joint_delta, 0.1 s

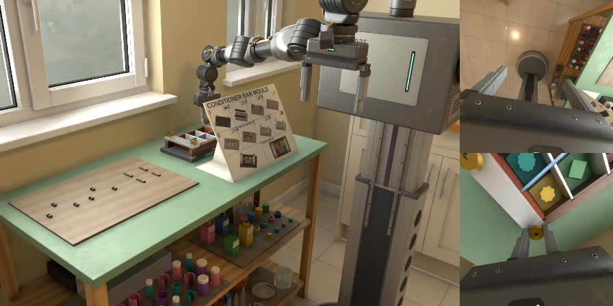R joints 125 119 -98 15 -79 -26 97, -90 -832 82, 0 1 -100, 92 -39 0, 26. L joints 150 -3 -135 104 -29 49 -160, 456 34 452, 0 0 -100, 0 -100 0, 110. Torso joints 872. Base. Camera 1254 439 693, -71 -60 -38, -65 76 2

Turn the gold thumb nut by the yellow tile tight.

R499499500498500501497492 B500500500
